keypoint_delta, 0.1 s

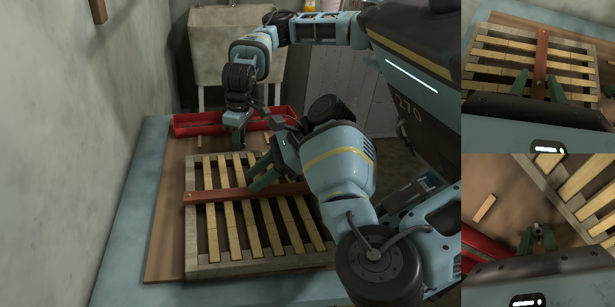R 17 512 783, 1 100 0, -42 1 -91, 20. L 46 445 541, -70 71 -3, -5 0 100, 41. Base. Camera 539, -1 57 82, 100 1 0

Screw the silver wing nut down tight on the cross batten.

R500500500491500482508500518 L499500490502498499497499519 B500500500
